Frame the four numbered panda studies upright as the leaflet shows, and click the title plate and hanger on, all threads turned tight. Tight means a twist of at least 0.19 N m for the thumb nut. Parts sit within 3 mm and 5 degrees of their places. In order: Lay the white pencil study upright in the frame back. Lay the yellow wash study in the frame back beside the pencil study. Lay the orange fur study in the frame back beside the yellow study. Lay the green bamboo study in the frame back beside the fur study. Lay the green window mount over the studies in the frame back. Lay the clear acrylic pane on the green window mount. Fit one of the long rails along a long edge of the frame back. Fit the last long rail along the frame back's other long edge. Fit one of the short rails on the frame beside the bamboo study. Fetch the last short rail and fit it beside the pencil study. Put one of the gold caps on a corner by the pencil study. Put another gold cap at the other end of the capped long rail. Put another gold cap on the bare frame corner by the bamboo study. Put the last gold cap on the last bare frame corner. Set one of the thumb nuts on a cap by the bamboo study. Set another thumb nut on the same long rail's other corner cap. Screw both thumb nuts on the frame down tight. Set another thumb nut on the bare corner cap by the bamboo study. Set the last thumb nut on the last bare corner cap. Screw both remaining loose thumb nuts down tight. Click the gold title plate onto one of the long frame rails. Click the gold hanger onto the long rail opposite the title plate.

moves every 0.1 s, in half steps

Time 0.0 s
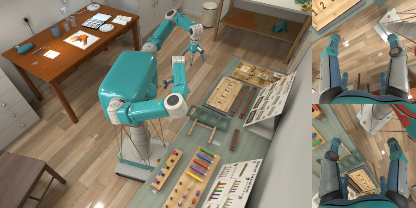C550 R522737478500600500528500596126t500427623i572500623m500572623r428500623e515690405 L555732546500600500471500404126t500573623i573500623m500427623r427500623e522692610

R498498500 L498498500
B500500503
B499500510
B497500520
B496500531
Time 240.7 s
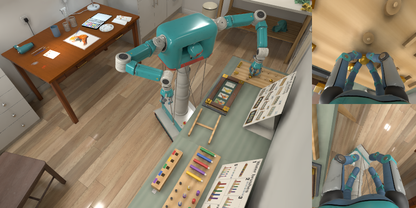C550 R509773485500600500439500579035t500476623i525500623m500525623r475500623e440707509 L692804581500600499569501572019t500516623i516500623m500484622r483500623e692718646

R584514525500480500500 L500474502
R594516529500478500500 L500460502
R596518529500478500500e581528449 L498450500
R596518531500478500500 L482448498500506500500
R596518531498476500500 L464456496500512500500
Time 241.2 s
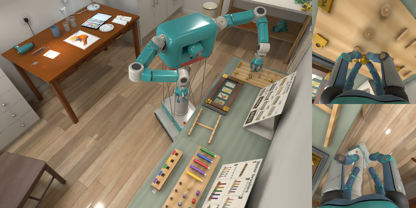C550 R535778493500600500424500565035t500476623i525500623m500525623r475500623e461715495 L689793581500600499572501570019t500516623i516500623m500484622r483500623e691712648

R596518531500476500500 L434474491500524500500
R596516531500478498500 L408486487500534500500
R594518529500478498500 L394494485500538500500
R596518529500476500500 L392498485500538500500
R596518529500478500500 L392498485500538500500
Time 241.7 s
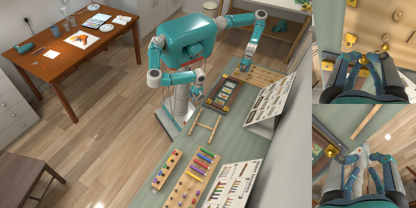C550 R559783500499600500412499548035t500476623i525500623m500525623r475500623e488724489 L666791577501600499588500547019t500516623i516500623m500484622r483500623e692715642

R596516531500478498500 L392498485500540502500
R592516531498478498500 L392498485500540502500
R586516529498478500500 L392498485500538500500e495542410
R570512523500482500500 L396498485500538500500e487540402
R546506514500490498500 L406500487500534502500e479538408
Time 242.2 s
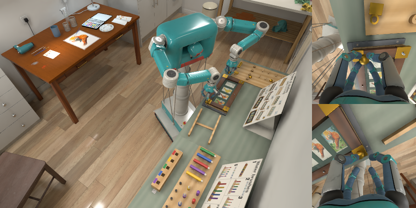C550 R585788507499600500404499529035t500476623i525500623m500525623r475500623e513728492 L634791572500600499600500507019t500516623i516500623m500484622r483500623e691727620

R520500508500496498500 L432504491500524502500
R504498504 L462506496500514500500
L484504500
hold
L498498502
hold
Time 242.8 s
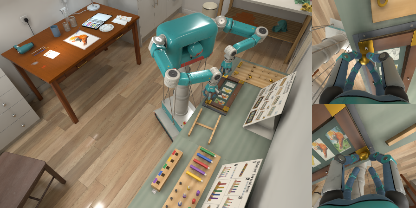C550 R586788508500600500404500528035t500476623i525500623m500525623r475500623e515728493 L627793571500600500600500498019t500516623i516500623m500484622r483500623e688732610

hold
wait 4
L506498504500494500500
L512500506500486500500
L516502510500478500500
L518502510500474498500
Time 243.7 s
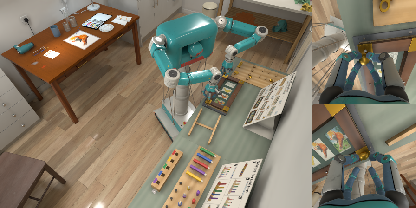C550 R586788508500600500404500528035t500476623i525500623m500525623r475500623e515728493 L629793572500600500600500506019t500516623i516500623m500484622r483500623e689731613

L512502508500482498500
L506502504500492500500
L502502502
L500502500
L498504502
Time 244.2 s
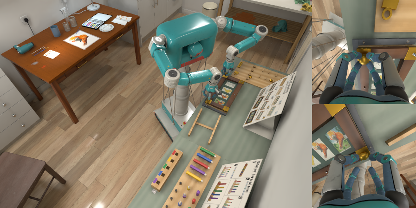C550 R586788508500600500404500528035t500476623i525500623m500525623r475500623e515728493 L631795573500600500599500517019t500516623i516500623m500484622r483500623e690732615

L498504502
L500504502
L500506500
L500504500
L500502502
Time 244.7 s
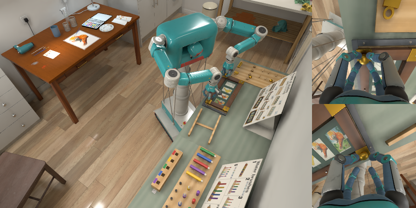C550 R586788508500600500404500528035t500476623i525500623m500525623r475500623e515728493 L631797573500600500599500517019t500516623i516500623m500483622r483500623e690733615

hold
hold
R500506500500486500500
R500514500500470500500
R500524502500462500500
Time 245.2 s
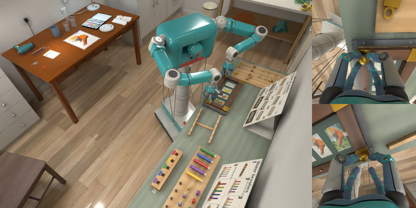C550 R586791508500600500401500514035t500476623i525500623m500525623r475500623e515729493 L631797573500600500599500517019t500516623i516500623m500483622r483500622e690733615

R502528502500460498500
R502524502500472498500
R500518502500488500500
R500512502
R500506500t500504500i496500500m500496500r504500500
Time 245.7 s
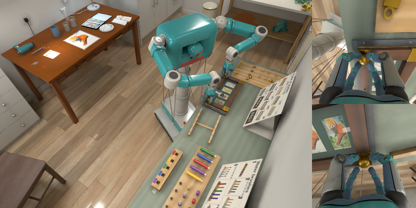C550 R586797508500600500400500497035t500476623i524500623m500525623r475500623e516732494 L631797573500600500599500517019t500516623i516500623m500483622r483500622e690733615

Ri495500500m500495500r505500500
R498498502t500504500m500495500r505500500
Rt500504500i495500500m500495500r505500500
Rt500504500i495500500m500495500r505500500
Rt500504500i495500500m500495500r505500500
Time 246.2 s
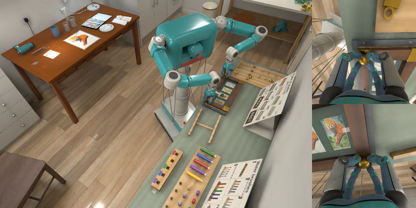C550 R586797508500600500400500497022t500482623i518500624m500518624r482500624e516733494 L631797573500600500599500517019t500516623i516500623m500483622r483500622e690733615

Rt500499500i500500499m500495500r506500500
Rt500503499i495500498m500495498r505500498
Rt500508496i488500494m500489494r511500494
Rt500511495i484500493m500486492r514500492
Rt500508496i488500494m500489494r511500494
Rm500490495
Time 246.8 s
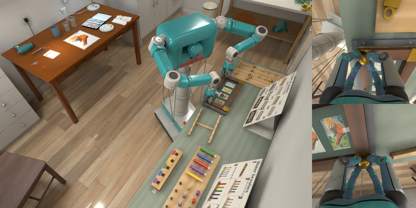C550 R586797508500600500400500497019t500483623i517500623m500516623r484500623e515733494 L631797573500600500599500517019t500516623i516500623m500483622r483500622e690733615

Ri488500495
Rt500508496m500489494r512500494
Ri488500494
Ri487500494m500488494
Rr513500494
R500494502t500509496r513500493
Rm500487494
Ri486499494r514499493
Ri486499493
Rm500486493
hold
R500494502500526500500t500510495i485499492m500485492r515499492 L498498502500526500500
R500494502500574500500r515499492e500500500 L498498502500572500500
R500494502500606500500i484499492r516499492 L498498500500604500500
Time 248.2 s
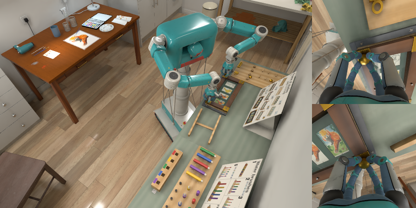C550 R586797508500600500403500522019t500483623i517500623m500516623r484500623e516733494 L631797573501600500600499492019t500516623i516500623m500483622r483500622e690732615

R500494502500616500500i484499492r516499492 L498498500500614502500e502476490
R500496502500618500500 L498498500500614502500m500515493r515501493
R500494502498618500500 L498498500498616500500
R498494502498616500500 L498498502498616500500
R498496502500616500500 L498498502500614502500e500476490
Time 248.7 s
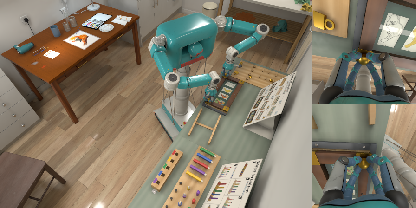C550 R586797508500600500487500599019t500483623i517500623m500516623r484500623e515737495 L631797573500600500529500404019t500516623i516500623m500484622r483500622e690727613

R498496502500618500500 L498498502500616500500
R498494502500618500500 L498498502500616500500
R498494502498616500500e498510502 L498498502500614500500
R498496502500616500500 L498498502500616502500
R498496502500618500500 L500498502500616502500e498478492
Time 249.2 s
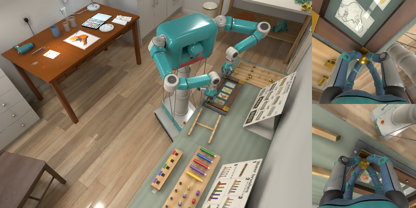C550 R587797507501600500583499556019t500483623i516500623m500516623r484500623e514741496 L631797573500600500428500431019t500516622i516500623m500483623r483500622e690722610

R498496504500618500500 L500498502500614500500
R498496504500616500500 L500498502498614500500
R498496504500616500500 L500498502500616500500
R498496504500616500500 L500498502500614500500e498480490
R498496504500618500500 L500498502500616500500
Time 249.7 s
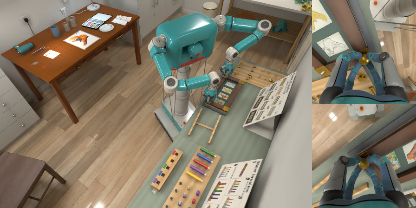C550 R586797507501600500587499450019t500484622i516500623m500516623r484500623e514748498 L631797573500600500405500532019t500516623i516500623m500484623r483500623e689717607

R498496504500618500500 L500498502500614500500
R500496504500618500500 L500498502500616502500
R500496504500616500500 L500498502500616502500e494478492
R500496504500616500500e502516508 L500498502498614500500
R500496504500616500500e502502500 L500498502498614500500
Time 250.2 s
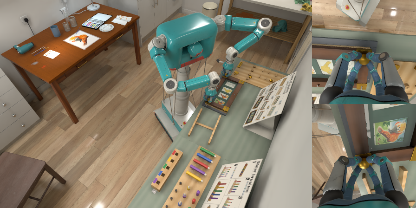C550 R586797507501600500505500400019t500484622i516500623m500516623r484500623e514755501 L631797573500600500474500597019t500516623i516500623m500484623r483500623e688711605

R500496504500616500500e500496498 L500498502500614500500
R500496504500616500500e500500500 L500498502500616500500
R500496504500616500500 L500498500500616502500
R500496504498590500500 L500498500500588502500
R500496504500544500500 L500498502498542500500
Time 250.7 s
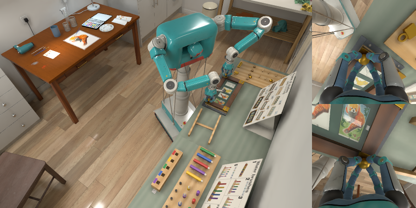C550 R586797507500600500415500447019t500484622i517500623m500516623r484500623e515757503 L631798573500600500571500571019t500516623i516500623m500484623r483500622e686707602

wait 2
Rt500508497i488499495m500488495r512499494 Lt500492496i488501494m500511495r511501495
Rt500503499i496500498m500496498r504500498 Lt500497499i496500499m500504499r504500499
Rt500499500i501500500m500501500r499500500 Lt500501500i501500500m500499500r499500500
Rt500498500i502500500m500502500r498500500 Lt500502500i502500500m500498500r498500500
Rt500497500i503500500m500503500r497500500 Lt500503500i503500500m500497500r497500500
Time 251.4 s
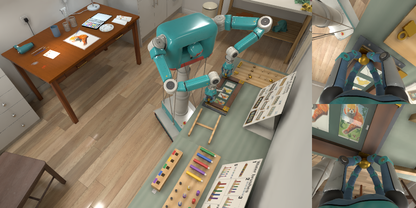C550 R586797508501600500414501449024t500482623i519500623m500519623r482500623e515757503 L631797573500600500572500570023t500518623i518500623m500481623r481500623e686707602

hold
hold
Rr498500500 Lt500501500i502500500m500499500r499500500
R498496500500492500500t500499500m500501500r498500500 L498498500500494500500t500501500m500499500r499500500
R498496500500452500500i501500500 L498496500500454500500t500501500m500499500
R498496500500410500500t500499500 L500496500502410500500t500501500i501500500r499500500e504510506
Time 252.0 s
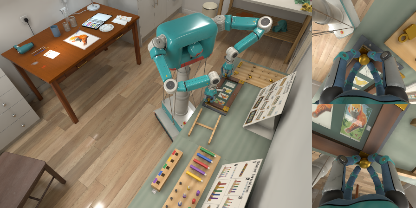C550 R586797508500600501423501436028t500479623i521500623m500521623r479500623e515756502 L631798573500600500561500580028t500521623i521500623m500479623r479500623e687708603

R500496500498392500500t500499500 L500496500502390500500
R500496500500386500500 L500496500500386498500t500501500
R500496502500384500500e498468484 L500498502500386498500
R498498500500386500500 L498498502500386500500
R498498500502386500500 L498498500500386500500e504518508
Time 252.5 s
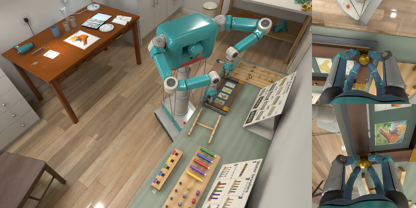C550 R586797508500600500519500402029t500478623i522500623m500521623r479500623e514748498 L631797573500600500460500592030t500522623i521500623m500479623r478500623e688713605

R500496502502386500500 L500498500500386498500
R500496502500386500500 L500496502500386498500
R500498502500386500500e502490498 L500496502500386500500e504516508
R500498502500386500500e502478494 L500498502500386500500
R498498500500386500500 L498498500500386500500
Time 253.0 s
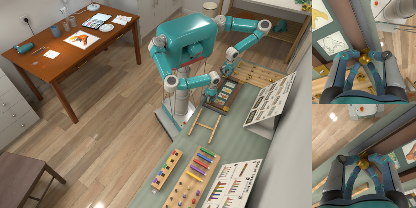C550 R587797508500600500595500470029t500478623i522500623m500521623r479500623e514743496 L631797573500600500400500508030t500522623i521500623m500479623r478500623e689717608

R498496500500386500500 L498498502500386500500
R500496502500384500500 L500498502500386498500e502516506
R500496502500386500500 L500498502500388498500
R500496500500386500500 L498498500500388500500
R498498502500388500500 L498498502500388500500
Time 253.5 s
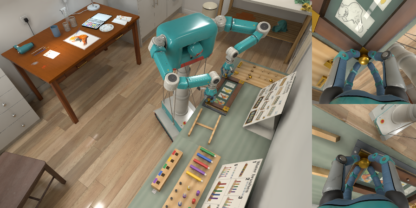C550 R586797508501600500571500570029t500478623i522500623m500521623r479500623e515738495 L631797573500600500445500416030t500522623i521500623m500479623r478500623e690722610

R500498502500386500500 L500498502500386500500e500516508
R498498500500386500500 L498496500500386498500
R500496500500388500500 L500496500500386498500
R498498502500386500500 L500498502500388500500e500518508
R500496502500384500500 L500498502500386500500
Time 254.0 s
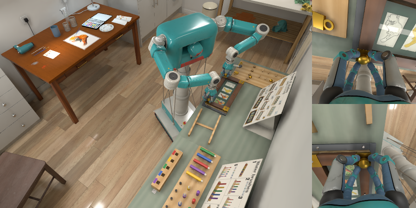C550 R586797508501600500472500596029t500478623i522500623m500521623r479500623e515734494 L631797573500600500548500412030t500522623i521500623m500479623r478500623e690727612

R500496502500386500500 L498498500500386500500
R500496502500386500500 L498498502500386500500e498518506
R498498502500386500500 L500498502500388500500
R498498500500394500500t500504500i495500500m500496500r504500500 L500498502500396500500t500496500i495500500m500504500r504500500
R500498500500436500500m500495500r505500500 L498498500500434500500m500505500r505500500
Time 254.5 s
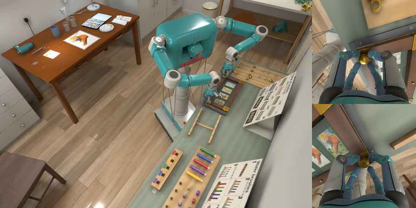C550 R586797508500600500402500522028t500479623i521500623m500521623r479500623e516731494 L631797573500600500600500498028t500521623i521500623m500479623r479500623e690733615

R500496502500478500500t500505500i495500500m500495500r505500500 Lt500495500i494500500m500505500r505500500
Rt500505500i494500500m500495500r505500500 Lt500495500i499500499m500506500r505500500
Rt500499500i499500500m500499500r506500500 L500498502500500500500t500501500m500501500r505500500
Rt500503498i494500497m500495497r505500497 Lt500498499i496500498m500503498r502500499
Rt500507496i488500494m500488494r511500494 Lt500494497i489500496m500509495r507500496
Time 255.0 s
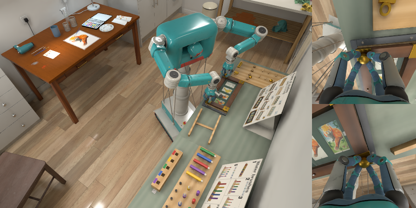C550 R586797508500600500401500512021t500482623i517500624m500517623r484500624e516731494 L631797573500600500600500509022t500518623i519500624m500483624r484500624e690733615

Rt500511495i484500491m500485492r514500492 Lt500490496i484500494m500514494r512500494
R500496502500508500500t500508496i487500493m500488494r511500494e502494500 L500498502500508500500m500514494r512500494
R500496502500548500500m500489495e500496500 L498498502500550500500
R500496502500592500500t500507497i488500495 L500498500500592500500
R500496502498612500500 L500498500500612500500m500514493r512500494e502474488
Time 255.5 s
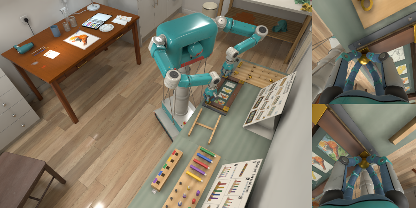C550 R586797508500600501417500556019t500484623i517500623m500516623r484500623e516731494 L631798573500600500593500462019t500516623i517500624m500484623r485500623e690732614

R500496502498616500500 L500498500498616500500t500491496i486500493
R498496502500618500500 L500498500498616500500t500490495i484500492m500516492r514500493
R498498502500616500500 L500498500498616500500t500489495i482500491m500518491r515500492
R498498502500616500500t500508496i487500493r512500494 L500498500500618500500m500518490r516500491e500482490
R498496502500616500500t500510496i486500493m500487494r514500494 L500498500500616500500
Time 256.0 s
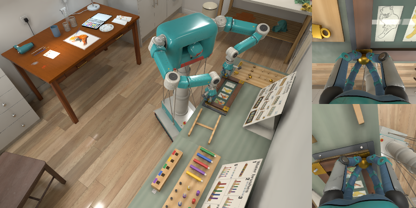C550 R586797508500600500502500600019t500483623i516500623m500516623r484500623e515735494 L631798573500600500518500402019t500516623i517500623m500484623r485500623e690726611

R498498502500618500500t500511495i484500492m500485493r515500492e498510502 L500498500498616500500e500478490
R498498502500618500500m500484492r517500491 L500498500498618502500
R498498502500618500500 L500498498498618502500
R498498502500616500500 L500498498500616500500
R498496502500616500500 L500498498498616500500e496480488
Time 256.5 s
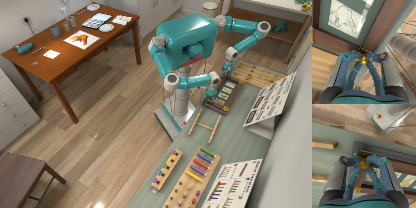C550 R587797507501600500590499543018t500484623i516500623m500516623r484500623e514739495 L631798573500600500420501439019t500516623i517500623m500484623r484500623e689721609

R498498502500616500500 L500498498498616502500
R498498502500618500500 L498498498500618502500
R498498504500616500500e500516506 L498498498500618500500e496482486
R498498504500616500500 L498498498498618500500
R498498504500616500500 L498498500498616502500t500489494i484500492m500517491
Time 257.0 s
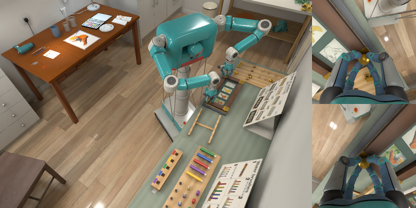C550 R586797507501600500572499430018t500484623i516500623m500516623r484500623e514744497 L631798573500600500416500554019t500516623i516500623m500484623r484500623e689716607

R500498504500618500500e502516506 L498498500500618502500e494480488
R500498504500618500500 L498498500500618500500
R500498504500616500500 L498498500498616500500
R500498504500618500500 L498498500498616502500e492482488
R500498504500616500500 L498498500500616502500
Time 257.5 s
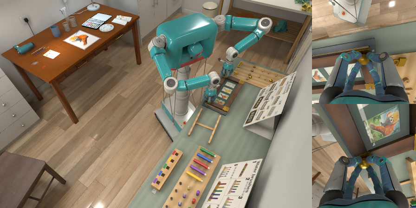C550 R586798507500600500469500405018t500484623i516500623m500516623r485500623e514750499 L631798573500600500510500600019t500516623i516500623m500484623r485500623e687710604

R500498502500616500500 L498498500500616500500
R500498502500618500500 L498498502498618500500e490478484
R500498504500610500500 L498498502498610500500
R498498502498568500500 L498498500500568500500
R500498502498524500500 L498498502500524500500
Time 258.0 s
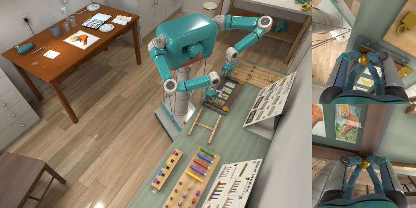C550 R586798507500600500408500461018t500484623i516500623m500516623r485500623e515757503 L631798573500600500582500558019t500516623i517500623m500484623r485500622e686705601

L498498502500504500500
hold
Rt500509495i486499493m500487493r514499493
Rt500505497i491499496m500492496r508499496 Lt500491496i488500495m499513494r512500494
Rt500502499i497500499m500497499r503500499 Lt500497498i496500498m500505498r504500498
Rt500499500i501500500m500501500r499500500 Lt500501500i501500500m500499500r499500500
Rt500498500i502500500m500502500r498500500 Lt500502500i502500500m500498500r498500500
Rt500497500i503500500m500503500r497500500 Lt500503500i503500500m500497500r497500500
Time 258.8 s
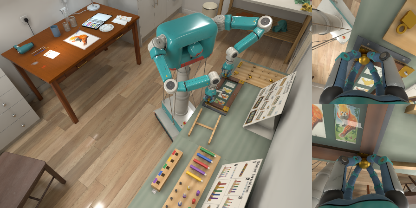C550 R587798508500600500408500461023t500482623i518500623m500518623r482500623e515757503 L631798573500600500582500557023t500519623i519500624m500482623r482500623e685705601

R498498502t500497500i503500500m500503500r497500500 Lt500503500i503500500m500497500
Lr498500500
Rm500502500r498500500 Li502500500m500498500r498500500
R500496500500492500500t500499500i501500500r498500500 L500496500500492500500m500498500r498500500
R500496500500450500500 L500496500500452500500
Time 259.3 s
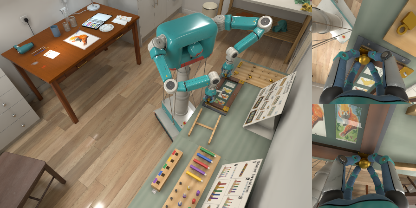C550 R586798508500600500409500459028t500479623i521500623m500521623r479500623e515757503 L631798573500600500581500559029t500521623i522500624m500479623r480500623e685705601

R500496502500408500500 L500498502500408498500
R500496502500388500500 L500498502500388498500
R500496500500382500500 L500496500500382500500e504520510
R500496500502384500500 L500496500500384500500
R498496502502384500500 L500498502500384500500
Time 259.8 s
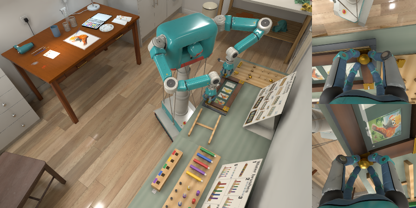C550 R587797508500600500486500401029t500479623i521500623m500521623r479500623e514751499 L631798573500600500493500600030t500521623i522500624m500479623r479500623e687711604

R498496502500384500500 L498498502500384500500e504518508
R500496502500384500500 L498498502500384500500
R500498500500382500500 L498498500500382500500
R500498500500384500500e500472490 L500498502502384498500
R500496502500384500500 L500498502500384498500
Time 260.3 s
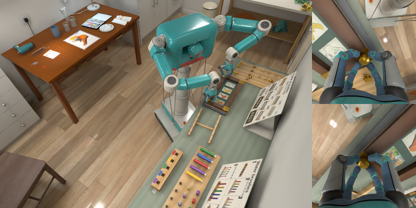C550 R587797508500600500582499443029t500479623i521500623m500521623r479500623e514744496 L631798573500600500408500539030t500521623i522500624m500479623r479500623e689716607

R500496502500384500500 L500498500500384500500e502514508
R498498502502384500500 L500498502500384500500
R498496500500382500500 L500496502500382500500
R500498502500384500500 L498498502500384500500
R500496502500384500500 L498498500500384498500e502516504
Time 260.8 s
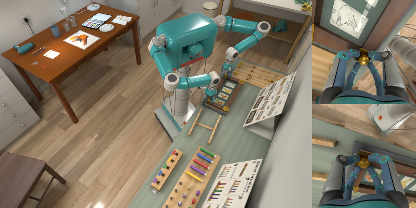C550 R587797508501600500582499557029t500479623i521500623m500521623r479500623e515738495 L631798573500600500432500427030t500521623i522500624m500479623r479500623e690721610

R500498502500384500500 L498498500500384498500
R498498500500382500500 L498496500500384498500
R498498500500384500500 L500498502500386500500e502516510
R500496502500384500500 L500498502500384500500
R500496502500382500500 L500498502500382500500
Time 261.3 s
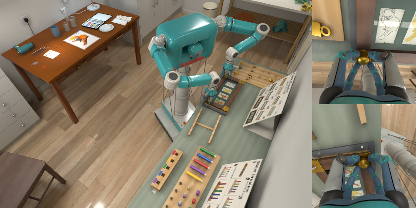C550 R587797508500600500485500599029t500479623i521500623m500521623r479500623e515734494 L631798573500600500534500406030t500521623i522500624m500479623r479500623e690726612

R500496500500384500500 L500498502500384500500
R498498500500384500500 L500498500500384498500e500516504
R498498502500384500500 L498498500500384498500
R500496502500382500500 L498496500500384500500
R500496502500390500500t500503501i495500500m500496500r504500500e502484498 L500498502500392500500t500496500i495500500m500504500r504500500
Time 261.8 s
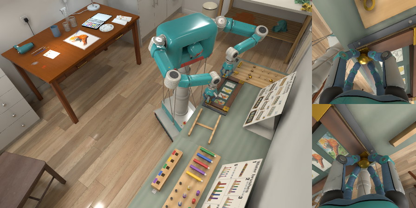C550 R587797508500600500405500531029t500479623i521500623m500521623r479500623e516731494 L631798572500600500599500488029t500521623i522500624m500479623r479500623e690732614

R500498502500434498500t500504501i494500500m500495500r505500500 L500498502500432500500t500495500i494500500m500505500
R498498500500478498500t500505500i494500500m500495500r505500500 Lt500495500i494500500m500505500r505500500
R498498502500496500500t500506500i499500500m500494500r505500500 Lt500495500i499500499m500506500r505500500
Rt500502499i497500499m500498499r502500499 L498498502500500500500t500500499m500501500r505500500
R500498502t500506497i490500495m500492496r508500496 Lt500500499r503500500
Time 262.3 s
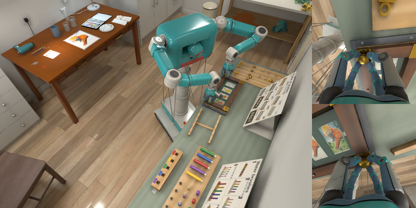C550 R586797508500600500401500512021t500483624i518500624m500517624r483500624e516730494 L631798573500600500600500508022t500518624i520500624m500482624r484500624e689734615

Rt500510495i483500492m500486493r513500493 Lt500494497i490500496m500508496r506500497
Rt500512494i481500490m500483491r517500491 Lt500489496i484500494m500514493r510500494
R500496502500508500500r516500492 L498498502500508500500r511500494
R500496502500548500500i483500491 L498498502500550500500e500486492
R500496502500592500500 L498498502500594500500
